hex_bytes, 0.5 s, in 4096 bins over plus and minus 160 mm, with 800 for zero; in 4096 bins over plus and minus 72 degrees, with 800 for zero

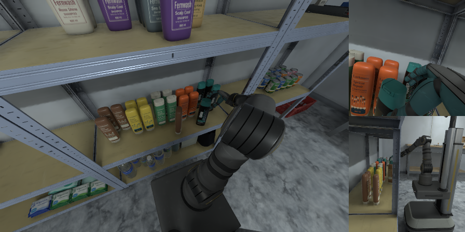R 200 432 488, -59 78 19, -4 -27 96, 66, tips 13 0 105, 18 79 106, 4 79 106. Base. Camera 640, 0 75 66, 100 0 0

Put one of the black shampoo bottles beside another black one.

94786C7648185929FB2CC800800800800800800800800800800800800
